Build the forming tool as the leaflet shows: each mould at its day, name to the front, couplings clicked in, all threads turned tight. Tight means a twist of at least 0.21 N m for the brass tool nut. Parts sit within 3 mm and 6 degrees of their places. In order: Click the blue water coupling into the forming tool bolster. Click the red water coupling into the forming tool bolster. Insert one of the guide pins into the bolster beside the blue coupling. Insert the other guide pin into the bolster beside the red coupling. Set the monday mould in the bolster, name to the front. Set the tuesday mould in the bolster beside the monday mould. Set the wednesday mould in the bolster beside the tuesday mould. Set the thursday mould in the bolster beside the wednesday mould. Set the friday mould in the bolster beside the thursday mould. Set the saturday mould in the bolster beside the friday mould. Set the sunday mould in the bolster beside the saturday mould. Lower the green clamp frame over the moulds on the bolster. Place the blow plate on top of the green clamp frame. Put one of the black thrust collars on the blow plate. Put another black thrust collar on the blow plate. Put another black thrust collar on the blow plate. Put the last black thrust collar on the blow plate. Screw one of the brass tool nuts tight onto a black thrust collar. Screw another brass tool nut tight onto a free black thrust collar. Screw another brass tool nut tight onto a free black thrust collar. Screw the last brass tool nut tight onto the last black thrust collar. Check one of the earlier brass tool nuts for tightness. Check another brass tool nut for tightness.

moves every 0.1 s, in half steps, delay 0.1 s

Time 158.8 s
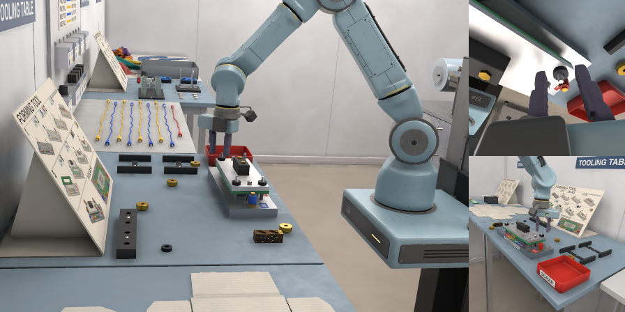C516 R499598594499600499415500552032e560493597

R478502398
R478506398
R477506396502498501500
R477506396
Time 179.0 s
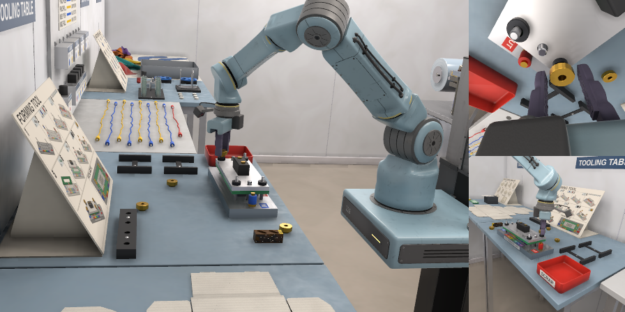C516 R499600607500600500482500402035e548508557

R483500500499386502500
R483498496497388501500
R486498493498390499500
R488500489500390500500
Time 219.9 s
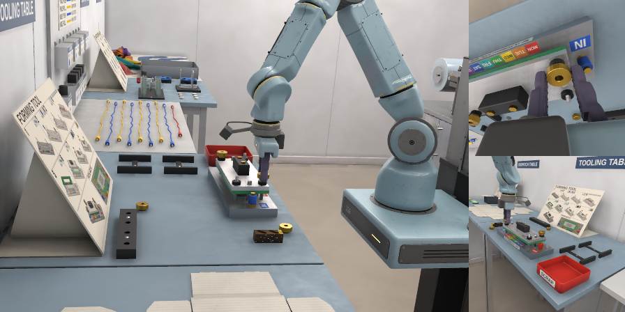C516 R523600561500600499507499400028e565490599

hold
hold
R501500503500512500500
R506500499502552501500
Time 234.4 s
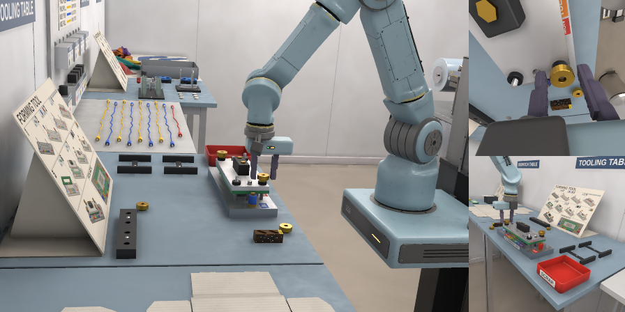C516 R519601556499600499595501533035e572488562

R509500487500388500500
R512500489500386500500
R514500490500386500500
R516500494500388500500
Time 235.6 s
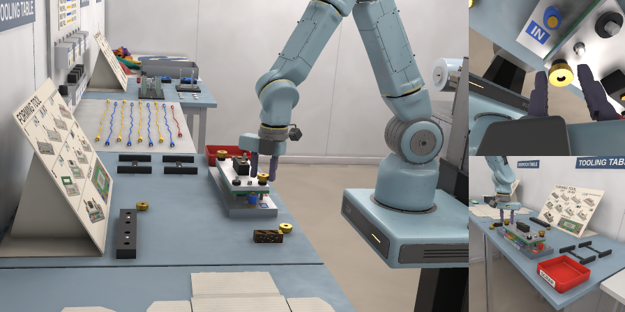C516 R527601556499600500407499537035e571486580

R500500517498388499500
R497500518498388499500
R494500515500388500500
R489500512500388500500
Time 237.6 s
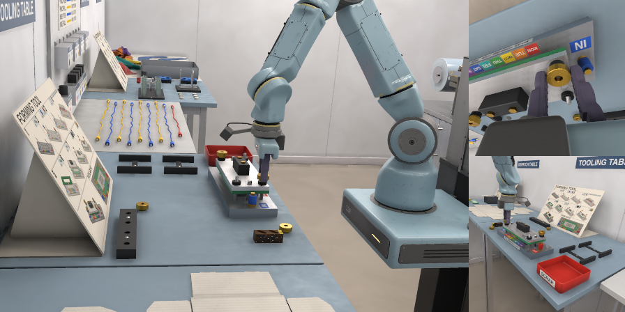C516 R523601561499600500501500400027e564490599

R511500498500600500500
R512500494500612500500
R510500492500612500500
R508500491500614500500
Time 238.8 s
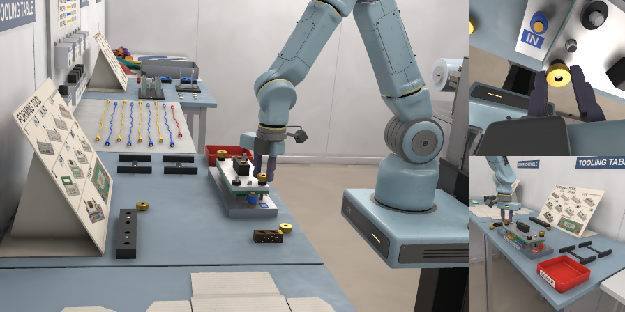C516 R526601555499600500433500574027e571486578

R486502495500616500500
R487502498500620500500
R484502501500620500500
R487502505500618500500
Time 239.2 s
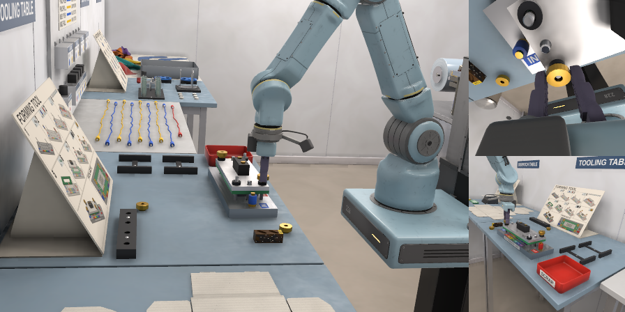C516 R522601554499600500526501597027e572487569

R487502508500616500500
R490502510500616500500
R492502512500614500500
R495502511500596500500
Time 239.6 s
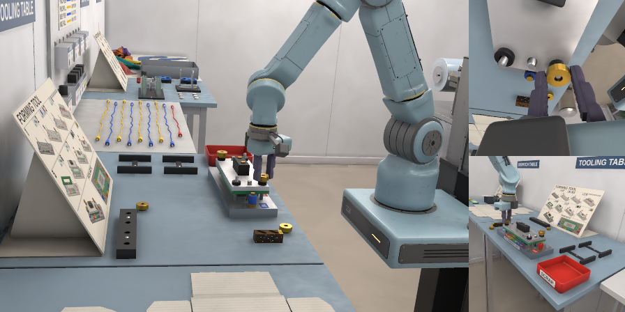C516 R520601556499600500591501543027e573488563

R499502509500574500500
R500500507500550500500
R499500504500532500500
R501500503500524500500
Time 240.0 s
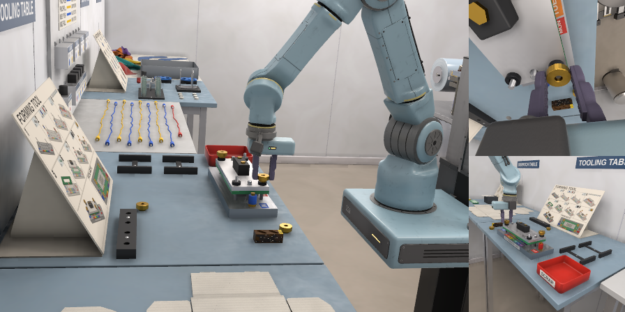C516 R520601557499600500600501506027e574488560

R501500503500522500500
R500500500500492500500
hold
hold
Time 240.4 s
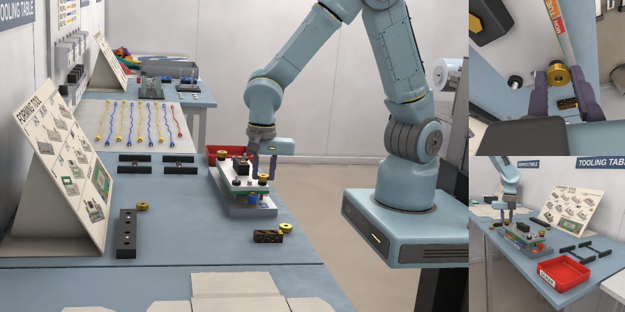C516 R520601557499600499600501502027e574489560

R500500500
hold
R500500500500506500500
R501500503500520500500
R499500504500534500500
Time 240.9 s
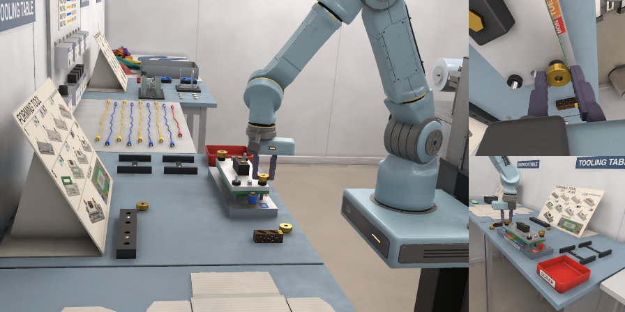C516 R520601558499600499600501499027e574489560

R499500504500540500500
R501500506500540500500
R502500504500538500500
R502500504500538500500
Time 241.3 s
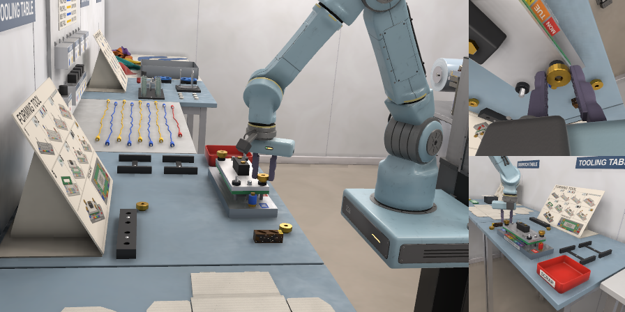C516 R520601559499600500595501469027e574489557

R501500503500540500500
R502500504500538500500
R502500504500538500500
R502500504500532500500
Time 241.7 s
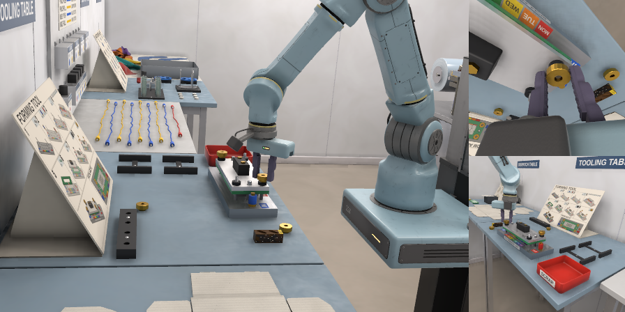C516 R520601559499600500583501445026e575490555

R502500501500520500500
R500500500
hold
hold
R500500500500502500512
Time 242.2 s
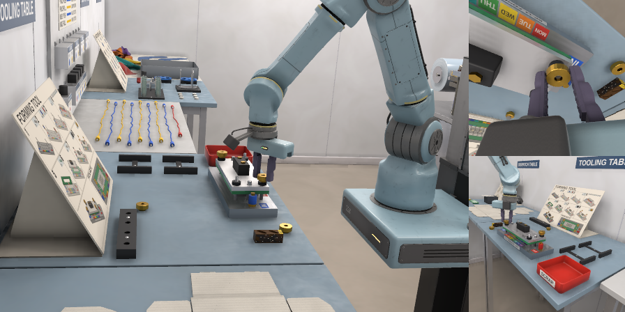C516 R521601560499600500579500438026e575490554

hold
hold
hold
R500494500
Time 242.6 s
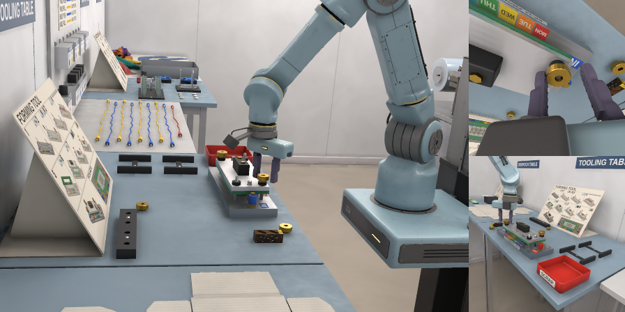C516 R520601560499600500578501438038e575490554

R500480500
R501468496500490500500
R506466485500470500500
R511472474500446500500
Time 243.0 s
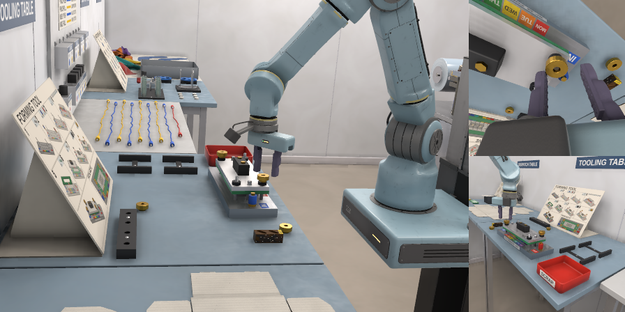C516 R521596559499600500582501443038e578488555

R515484464500428500500
R517494458500416500500
R519502455500410500500
R520506453500410500500
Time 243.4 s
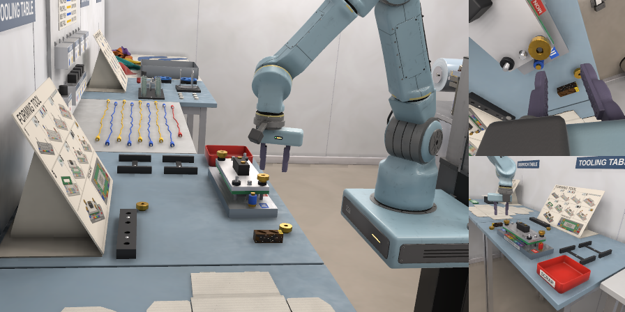C516 R525593549499600499600501504038e582485559

R519510455500412500500
R520512453500410500500
R520512453500410500500
R519514455501410498500
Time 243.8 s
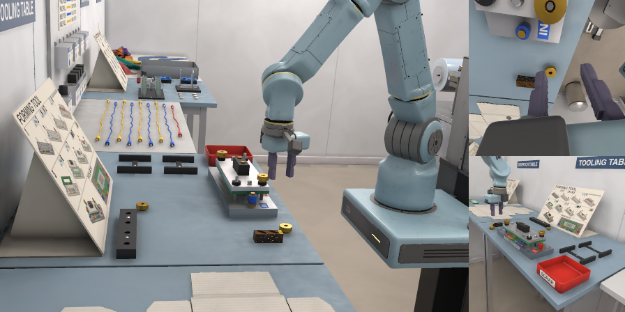C516 R528595541499600499581501559038e582485559

R517514454500410500500
R517518454500410500500
R519520455500410500500
R518526456500414500500
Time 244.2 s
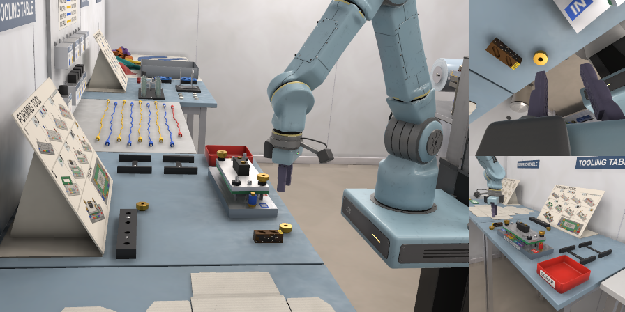C516 R533599529500600500517500598038e579487557

R517534461500420500500
R514538469500438500500
R509536480500462500500
R504526491500482500500
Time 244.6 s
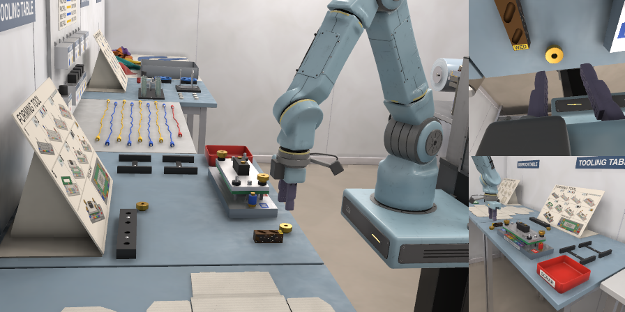C516 R536607522500600500471500596038e573491554

R501512498
hold
hold
R500500500
R500506500
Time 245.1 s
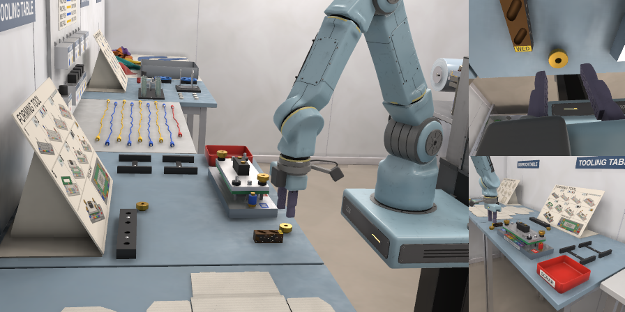C516 R536609522500600500469500595038e572492553

R503514499
R504524501
R503530499499500502500
R502532501
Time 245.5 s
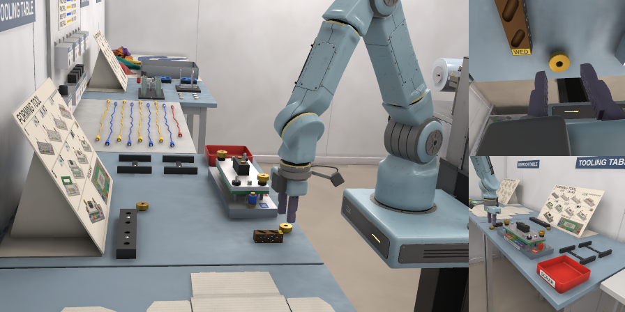C516 R537612522500600500469500595038e571493552

R502526501
R500518500
R499512502
R499508504
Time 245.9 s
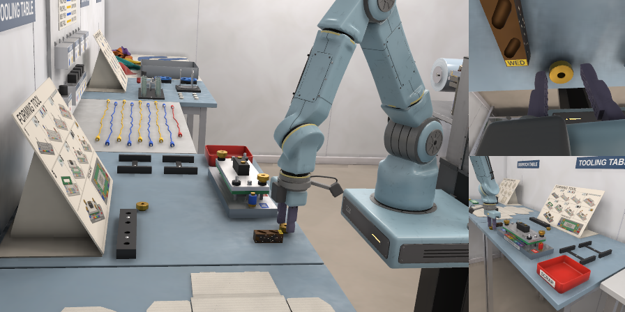C516 R537618522499600500469500595038e568496549

hold
hold
hold
R498498499500500500462
hold
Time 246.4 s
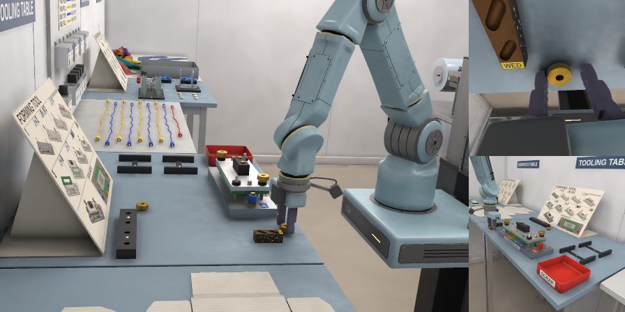C516 R537618523499600500469500595037e567496549

R500500500
hold
hold
hold
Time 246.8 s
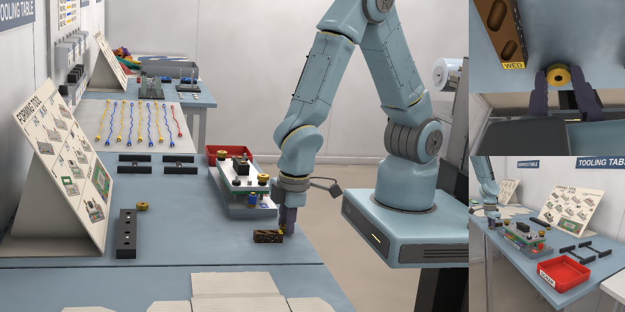C516 R537618523499600500469500595027e567496549

R500494500
R499480502500498500500
R495458507500486500500
R489436516500466500500
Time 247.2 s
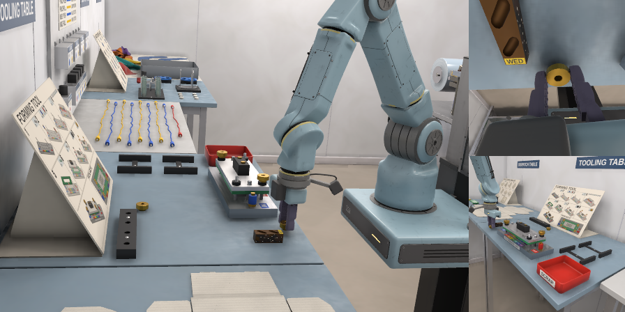C516 R536615523499600500467500594026e568495550

R480432525498444499500
R472442534500426500500
R468454539500412500500
R470468540500408500500
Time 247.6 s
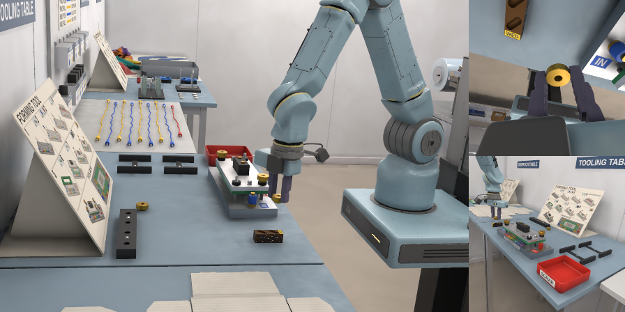C516 R532602529499600499428500570026e572489562

R466476542500408500500
R464482541500406500500
R467486541499406502500
R469490542499406502500
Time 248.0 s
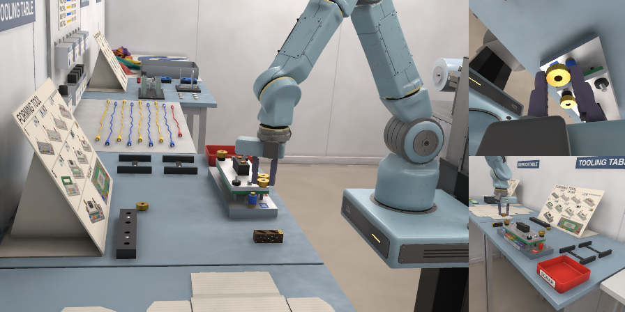C516 R524596539499600499400499499026e569488576

R466490542500404500500
R466492542500406500500
R466492542500408500500
R466492542500404500500
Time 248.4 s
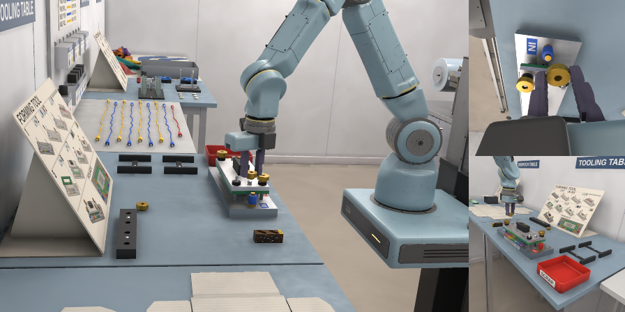C516 R517595547500600499420499441026e566489584

R467496541500408500500
R471498538500414500500
R474502533500426500500
R482510522500448500500
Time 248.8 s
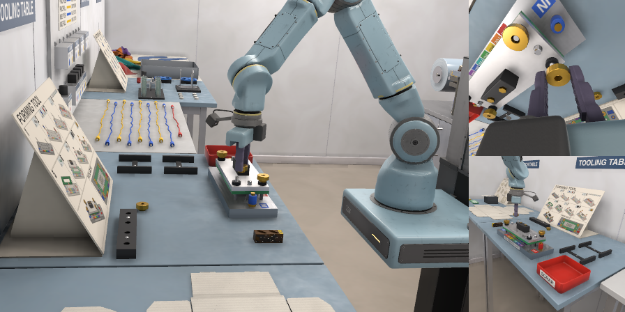C516 R510594557500600500479500402026e561492596

R489514512498470499500
R495508504500488500500
R499502502
R500500500500500500500
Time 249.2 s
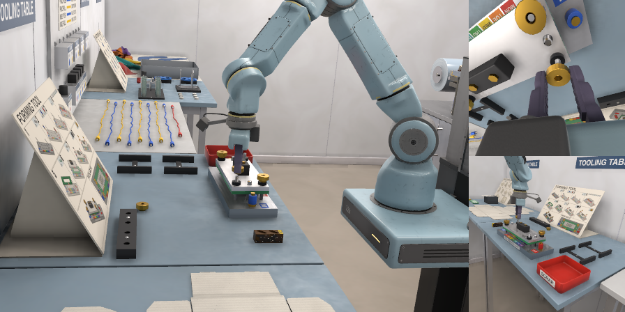C516 R509596558500600500492500400026e559494597

R500500500
hold
R501502498
R499506497500498500500
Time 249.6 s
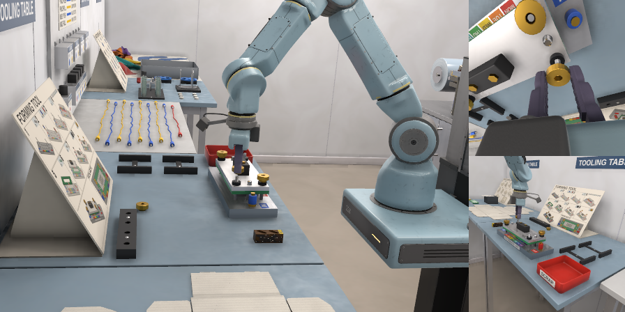C516 R509596558500600499492499400026e559494598

R499510497
R498510499
R500510500
R500508500
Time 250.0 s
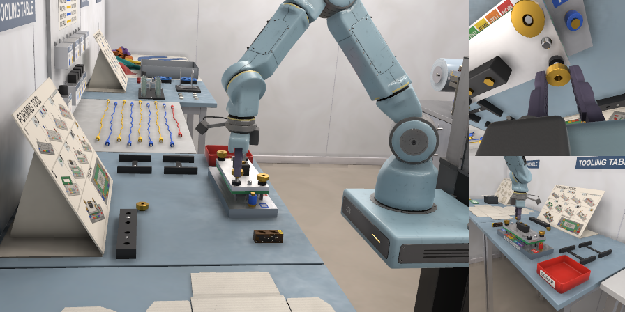C516 R508598558500600499493499400026e557495597

R500506500
R500506500
R503506499500518500500
R507502497500560500500
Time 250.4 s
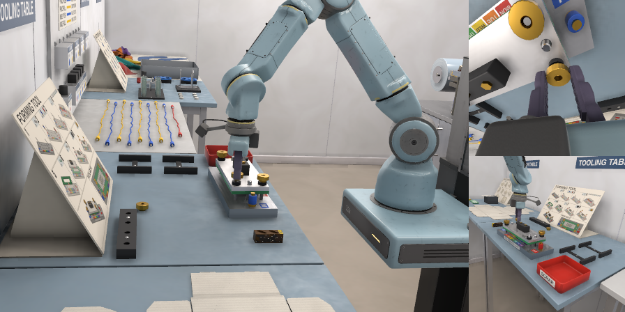C516 R508599558500600499492499400026e556495597

R511502495501596498500
R510502492500612500500
R510502490500614500500
R508502488500612500500
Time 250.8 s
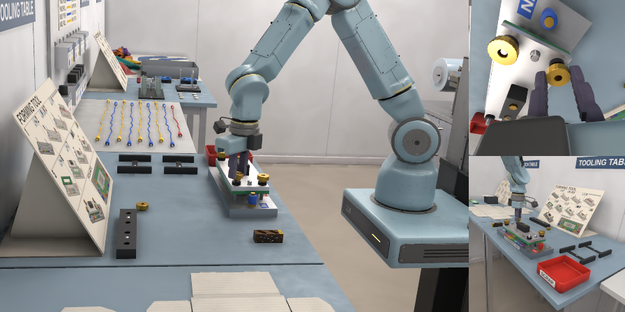C516 R511599556500600499422499437026e560492589

R505502486500614500500
R502502487498612499500
R499502487498612499500
R496502488501616498500
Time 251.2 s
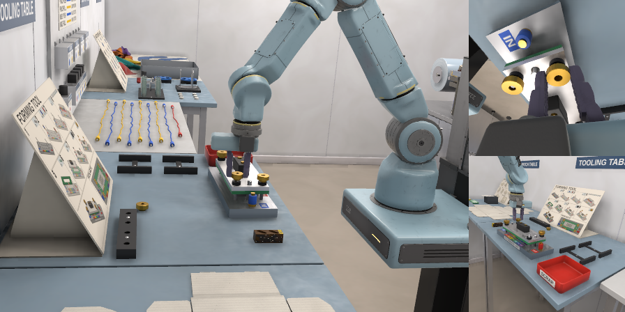C516 R511599554499600499401499516026e563491581

R494502488501618498500
R491502489500618500500
R488502492500618500500
R487502494498616499500
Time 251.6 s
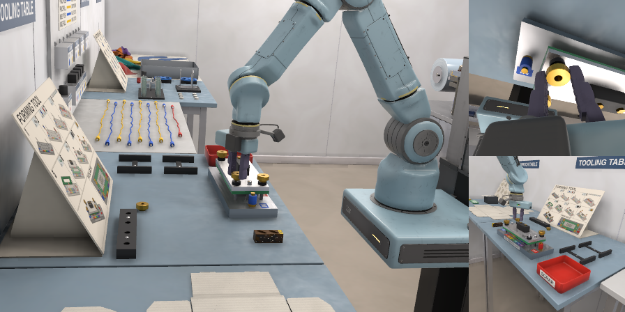C516 R510599552498600499449500586026e564491573

R487502498500620500500
R486502500500618500500
R486502503498620499500
R488502506500620500500
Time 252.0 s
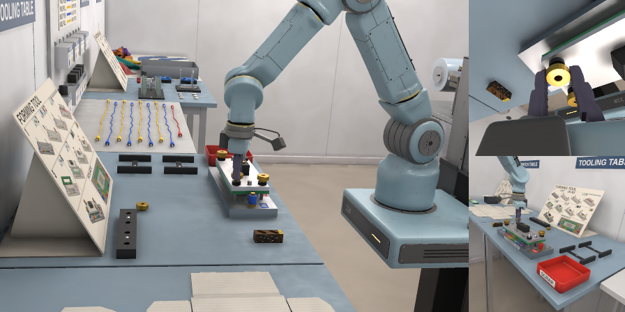C516 R507599551498600500525500597026e565492566

R489502509500618500500
R492502512500620500500
R494502513500618500500
R498502513500616500500
